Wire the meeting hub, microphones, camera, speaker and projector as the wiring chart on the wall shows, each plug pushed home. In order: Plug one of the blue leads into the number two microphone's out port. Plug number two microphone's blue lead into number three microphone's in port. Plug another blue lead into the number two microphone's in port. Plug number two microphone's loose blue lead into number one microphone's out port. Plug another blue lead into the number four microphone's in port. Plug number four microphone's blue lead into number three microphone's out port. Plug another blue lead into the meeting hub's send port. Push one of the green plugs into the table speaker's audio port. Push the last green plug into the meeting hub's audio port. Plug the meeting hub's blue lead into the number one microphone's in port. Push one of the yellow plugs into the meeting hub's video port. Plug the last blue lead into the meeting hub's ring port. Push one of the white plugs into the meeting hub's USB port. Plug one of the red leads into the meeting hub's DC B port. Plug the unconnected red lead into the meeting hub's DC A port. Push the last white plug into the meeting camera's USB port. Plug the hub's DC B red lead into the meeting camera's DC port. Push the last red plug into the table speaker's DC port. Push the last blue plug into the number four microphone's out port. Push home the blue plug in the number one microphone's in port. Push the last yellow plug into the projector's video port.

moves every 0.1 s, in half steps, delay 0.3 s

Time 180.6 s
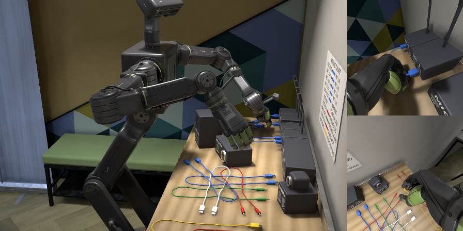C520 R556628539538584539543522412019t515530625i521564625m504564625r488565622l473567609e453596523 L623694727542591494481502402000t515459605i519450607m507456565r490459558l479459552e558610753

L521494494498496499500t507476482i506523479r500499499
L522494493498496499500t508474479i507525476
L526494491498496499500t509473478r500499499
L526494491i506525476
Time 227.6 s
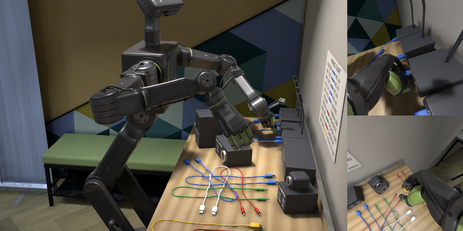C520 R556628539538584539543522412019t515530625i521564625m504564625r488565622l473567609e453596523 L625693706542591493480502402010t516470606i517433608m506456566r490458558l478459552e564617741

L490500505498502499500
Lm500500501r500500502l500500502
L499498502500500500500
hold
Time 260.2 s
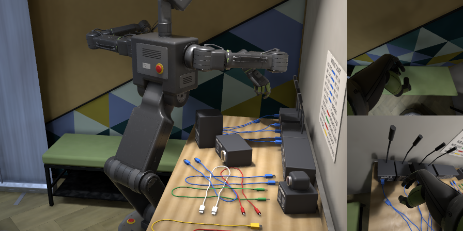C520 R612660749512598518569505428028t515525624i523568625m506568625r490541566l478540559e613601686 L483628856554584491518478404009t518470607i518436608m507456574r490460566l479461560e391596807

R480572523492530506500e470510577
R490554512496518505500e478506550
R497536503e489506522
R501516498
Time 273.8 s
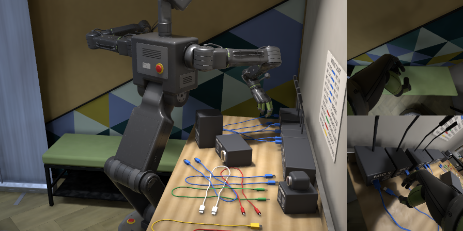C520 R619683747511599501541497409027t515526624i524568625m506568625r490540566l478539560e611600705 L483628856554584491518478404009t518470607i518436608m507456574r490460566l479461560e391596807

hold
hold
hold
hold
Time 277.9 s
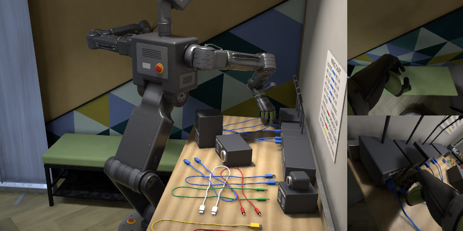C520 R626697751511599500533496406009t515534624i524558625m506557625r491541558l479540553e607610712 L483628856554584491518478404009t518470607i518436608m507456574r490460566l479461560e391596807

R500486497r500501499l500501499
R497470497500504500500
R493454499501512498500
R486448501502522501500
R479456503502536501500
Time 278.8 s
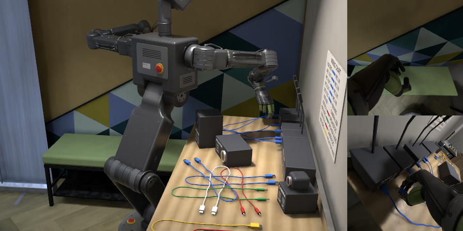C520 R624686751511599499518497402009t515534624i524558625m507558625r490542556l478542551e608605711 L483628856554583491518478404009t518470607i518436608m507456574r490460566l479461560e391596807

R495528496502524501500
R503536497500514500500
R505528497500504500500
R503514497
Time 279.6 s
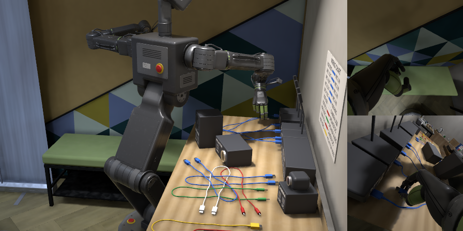C520 R619690751509599494480496402009t515534624i524558625m507558625r490542556l478542551e606610714 L483628856554584491518478404009t518470607i518436608m507456574r490460566l479461560e391596807

R517496493500502500500
R532494491500504500500
R543492487500506500500
R546492487500506500500
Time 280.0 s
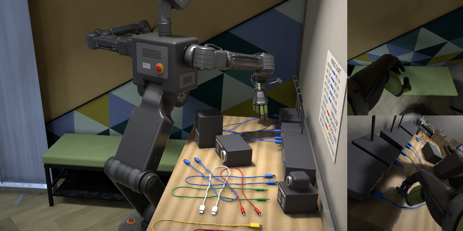C520 R619690751509599495480497402009t515534624i524558625m507558625r490542556l478542551e606610714 L483628856554583491518478404009t518470607i518436608m507456574r490460566l479461560e391596807

R539494489
R528498492t508549468m498473483r500501499
R512498495
R504498495501500498500
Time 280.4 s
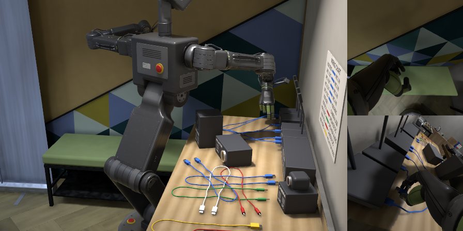C520 R628688749509599494476496403009t515534624i524558625m507558625r490542556l478542551e606610714 L483628856554584491518478404009t518470607i518436608m507456574r490460566l479461560e391596807

hold
hold
hold
R504498498
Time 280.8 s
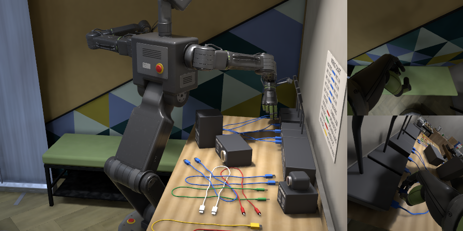C520 R631688748509599494476497403009t515534624i524558625m506558625r490543555l478542550e606610714 L483628856554584491518478404009t518470607i518436608m507456574r490460566l479461560e391596807

R508498497
R510498495
R510500495
R507500495
R507498495
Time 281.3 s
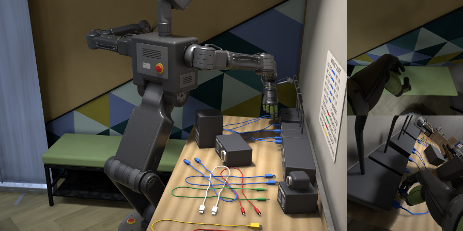C520 R632688748510599494476497403009t515534624i524558625m506558625r490543555l478542550e606610714 L483628856554584491518478404009t518470607i518436608m507456574r490460566l479461560e391596807

R508498497
R510500498
hold
hold
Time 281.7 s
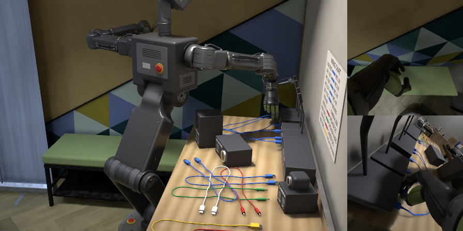C520 R633688748509599495476497403009t514534624i524558625m506558625r490543555l478542550e606611714 L483628856554583491518478404009t518470607i518436608m507456574r490460566l479461560e391596807

hold
hold
hold
R514496496494514500500t510550466i494472484m498471481
R518494494489528501500t510551465i494471484
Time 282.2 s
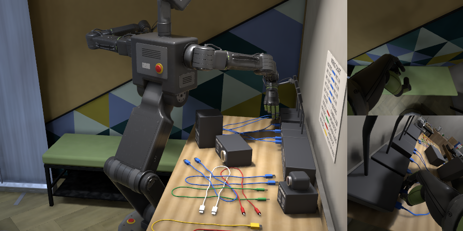C520 R633688748509599494476497403009t514534624i524558625m506558625r490543555l478542550e605611715 L483628856554583491518478404009t518470607i518436608m507456574r490460566l479461560e391596807

R515496495486522501500
R514496493486508501500
R515498492489502501500t514551465m497470480
R516498490
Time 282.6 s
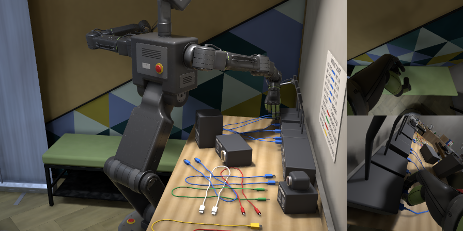C520 R634688748506599488465491407008t511534623i524556625m506559625r490543555l478542550e603613720 L483628856554584491518478404009t518470607i518436608m507456574r490460566l479461560e391596807

R515500489504500495500t516551465m497469479
R516500488512500492500
R516500488519500490500t514552463i495475486m497471481
R518498489521500491500
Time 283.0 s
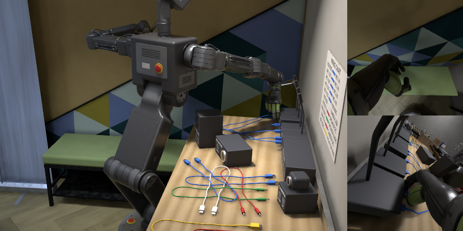C520 R634688749504598483464486408008t509534623i523556624m507559626r490543555l478542550e596618729 L482628856554583491518477404009t518470607i518436608m507456574r490460566l479461560e391596807

R518496489519502493500
R516496490514502493500
R517496493504500495500
R517496493494500500500
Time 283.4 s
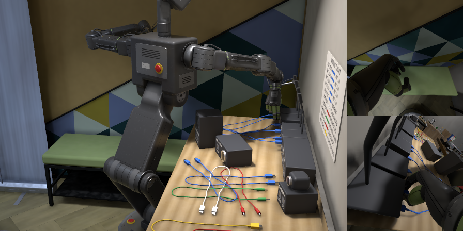C520 R635688748508600496464499407007t507535623i523555624m507560626r490543555l478542550e604613717 L483628856554583491518478404009t518470607i518436608m507456574r490460566l479461560e391596807

R518496492490500502500
R518496492490500499500
hold
hold
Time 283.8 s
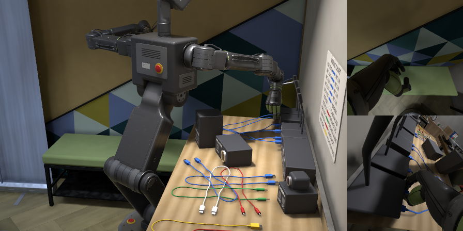C520 R636688748508600497463500407007t506535623i523555624m507559626r490543555l478542550e605612715 L482628856554583491518477404009t518470607i518436608m507456574r490460566l479461560e391596807

R518496489
hold
hold
R508498494t509530487i498487494m498484492
R501498496t500499500i500499500m500499500
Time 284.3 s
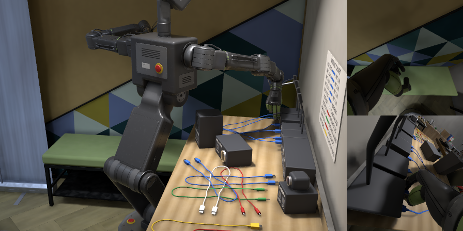C520 R636688748507600494463497407007t505535622i523555624m507559626r490543555l478542550e604613718 L482628856554583491518478404009t518470607i518436608m507456574r490460566l479461560e391596807

R500498497t500498500i500502500m501502500
Rt500497500i500504500m501504500
Rt504493500i500510500m500507499r500499502l500499501
R500496497t508494501i501512501r500498506l501498505
R495484496t508496501i501513501m500503499r500499504l500498504
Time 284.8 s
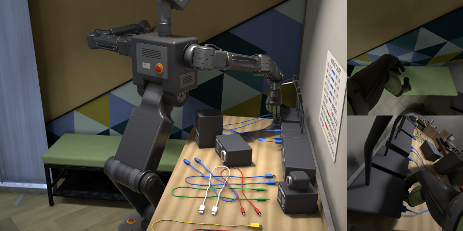C520 R636688748509599493463497407011t505532623i523556624m507560626r490543555l478542550e604613717 L483628856554584491518478404009t518470607i518436608m507456574r490460566l479461560e392596807

R490472499t506500501i501509501r500497504l501498504
R479466503498500496500t503502501i501501501m500499500r500499505l500499504
R468468504496500489500i500496501
R466474505495500488500t501501500i500494500l500501503
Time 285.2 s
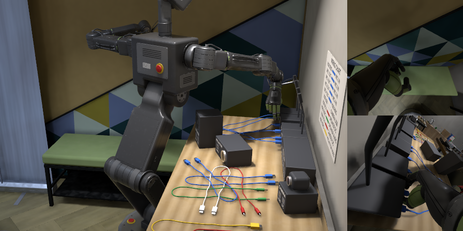C520 R635687748509599493463497407026t511526624i523568625m507567625r490541560l478540554e605612717 L483628856554584490518477404009t518470607i518436608m507456574r490460566l479461560e391596807

R473482503496502489500r500500502l501500502e502482504
R483490501498500493500
hold
hold
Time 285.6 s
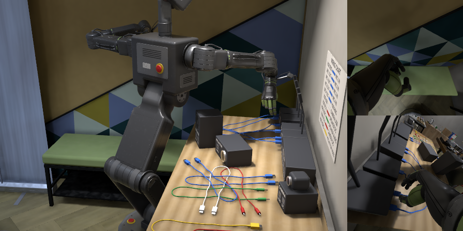C520 R630681749515598491463497407024t514528624i524567626m507566625r490540565l478539558e607607714 L483628856554583491518478404009t518470607i518436608m507456574r490460566l479461560e391596807

hold
hold
hold
Rt500499501i500502501m500499500
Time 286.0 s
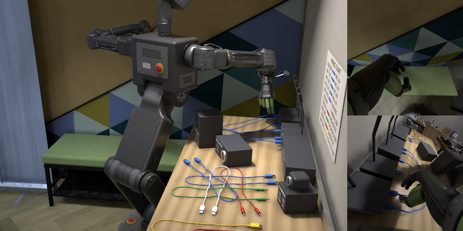C520 R628680750519598490463497407023t515528624i524566625m507566625r490540566l479539560e607605714 L483628856554584491518478404009t518470607i518436608m507456574r490460566l479461560e391596807

Rt500491502i499512502m499493496
Rt500477502i496526502m498482478
Rt501467499i493533498m499480462
Rt501469497i493527496m502486461
Ri495515496m501497474
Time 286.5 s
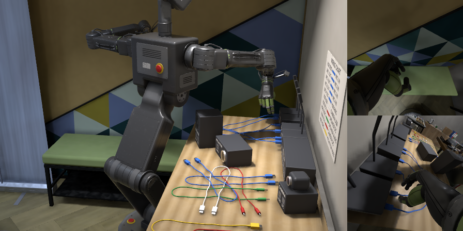C520 R628680750518598490463497407029t515523626i523573627m506561622r490540566l479539560e607605714 L483628856554584491518478404009t518470607i518436608m507456574r490460566l479461560e391596807

Rm500500487
Rt500498499m500500494
hold
hold
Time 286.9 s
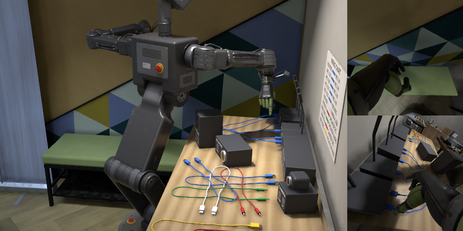C520 R628680750518598490463497407070t515489623i516605624m506544579r490540566l479539560e607605714 L483628856554584491518478404009t518470607i518436608m507456574r490460566l479461560e391596807

R500502497498498499500t500502501i500498501
R500512497498490493500t500515501i500483499
R498522499498480487500t500517499
R497524497497476485500i500487495
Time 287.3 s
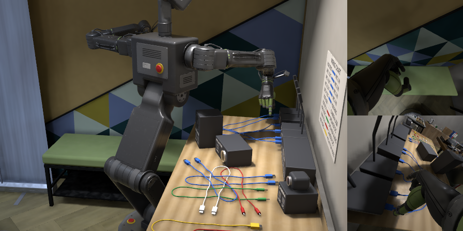C520 R628680750519598489464497407071t515488623i515605624m506544575r490540566l479539560e607605715 L483628856554584491518478404009t518470607i518436608m507456574r490460566l479461560e391596807

R497522497497478485500t500508493i501487484
R500514497499486492500t501511486i501488485
Rt500510485i501490489
Rt501511489i501491497
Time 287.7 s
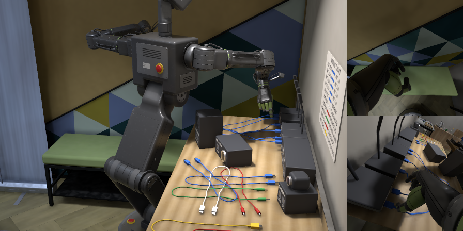C520 R628685750529595491476498403045t516505622i515587621m506544575r490540566l479539560e606606715 L483628856554584491518478404009t518470607i518436608m507456574r490460566l479461560e391596807

Rt500511496i501488500
Rt501511499i501488500
Rt501509500i501495500
Ri501496500
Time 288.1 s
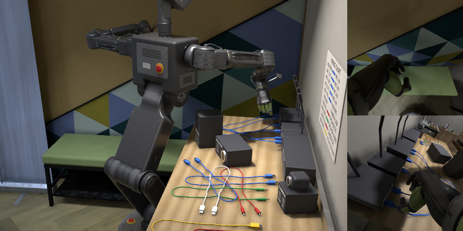C520 R628686750531595492480498402024t516518607i517571608m506544575r490540566l479539560e606607715 L483628856554584491518478404009t518470607i518436608m507456574r490460566l479461560e391596807

Rt500505500i500498500
R500498497t500498498i501495498m500500499
Rt501510494i503485492m500500497r500501498l500500498
R500500497t500502499i500497499m501500500r500501500l500501500
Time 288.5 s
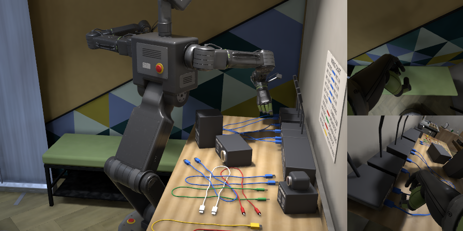C520 R628686750531595492480498402009t517529607i518563608m506543574r490540566l479539560e606607715 L483628856554584491518478404009t518470607i518436608m507456574r490460566l479461560e391596807

R500510497t502513495i501491495m500500499r500501498l500501499
R500522497t500497502i498509504m500500502r500500501l500500501
R501526498t499496502i498508503
R501524498t499494504
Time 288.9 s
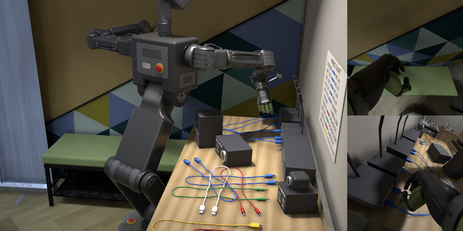C520 R628686750531595492480498402000t518535604i520554605m507543573r490541565l479539559e606607715 L483628856554584491518478404009t518470607i518436608m507456574r490460566l479461560e391596807

R500518497
R500516497
hold
hold
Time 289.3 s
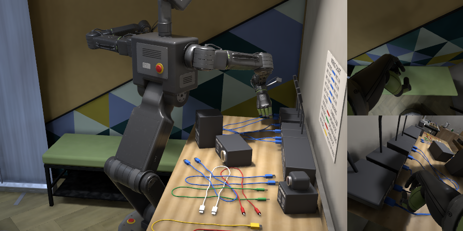C520 R628692750531595492480498402005t517533606i518561607m506543574r490540566l479539559e605610716 L483628856554584491518478404009t518470607i518436608m507456574r490460566l479461560e391596807

R500498497
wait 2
Rt500505500i500496501
hold
R500500497i501495500
Ri501494500
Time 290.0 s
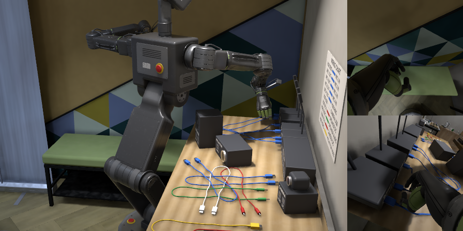C520 R628693750531595492480498402005t517533607i518562607m506543574r490540566l479539559e604611717 L483628856554584491518478404009t518470607i518436608m507456574r490460566l479461560e391596807

Ri501494500
Rt500501500i500499500
Rt501503497i501494496m500500499
Rt502513492i503486491m500500497r500500498l500500498
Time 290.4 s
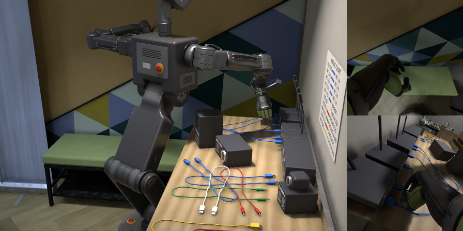C520 R628694750531595492480498402000t517537607i519557608m506543574r490540566l479539559e604611717 L483628856554584491518478404009t518470607i518436608m507456574r490460566l479461560e391596807

Rt503520486i505479485r500500497
Rt503521486i505479485m500500497l501500497
Rm500500497r500500497
Rm500500497r500500497l501501497
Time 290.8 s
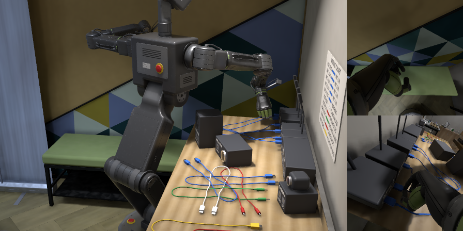C520 R628694750531595492480498402000t518538606i519554608m506543573r490540565l479539559e604611717 L483628856554584491518478404009t518470607i518436608m507456574r490460566l479461560e391596807

R501500498t503521486i505480485m500500497
Rm500500497r499500497l500500498
Rm500500497l500500498
Rm500500497r500501497l500500498
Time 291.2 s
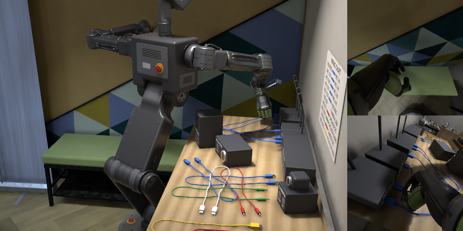C520 R628694750531595492480498402000t518539606i519552608m506543569r491540561l479540555e604612717 L483628856554583491518478404009t518470607i518436608m507456574r490460566l479461560e391596807

hold
Rm500501498r500501498l500501498
hold
R503498497t504525481i506476480m500501498r499501499
R505498497t505528477i507474476l500501499
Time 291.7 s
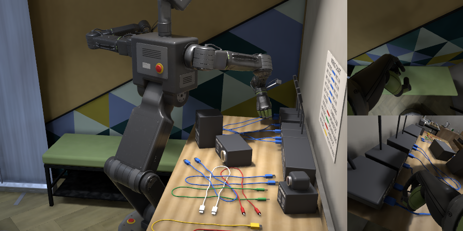C520 R628694750531595492480498402000t518539606i519552608m507544564r490541557l479540552e604612717 L483628856554583491518478404009t518470607i518436608m507456574r490460566l479461560e391596807

R510496498500502500500t505529476i507473475r500502499
R514496496500504500500i507473474
R518496494501506498500t506529475
R523496491501506498500
R528496490498506499500
